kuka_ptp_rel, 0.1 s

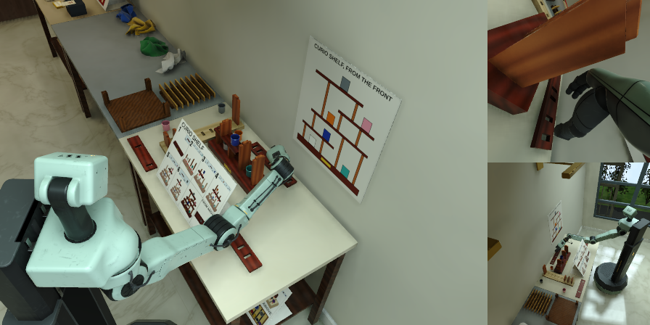R joints -47 55 51 35 -61 -78, 581 695 851, 40 36 -84, -38 90 21, 80, tips 20 7 149, 31 106 150, 8 106 150, -13 48 80. Torso joints 459. Base. Camera 363 -513 2111, 3 70 -72, 100 -1 4

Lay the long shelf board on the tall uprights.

GRIP(80.2)
SET_torso({t1 -1.6})
